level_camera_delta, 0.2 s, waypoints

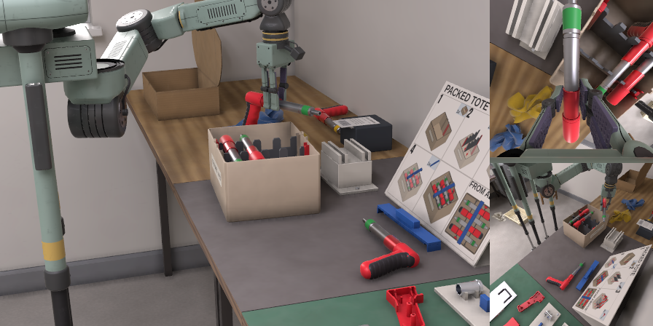R 62 488 1943, 0 100 0, -71 0 -71, 27. Base. Camera 695, -1 32 95, 100 4 0

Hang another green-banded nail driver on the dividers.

R496449480500513500473 B500500500
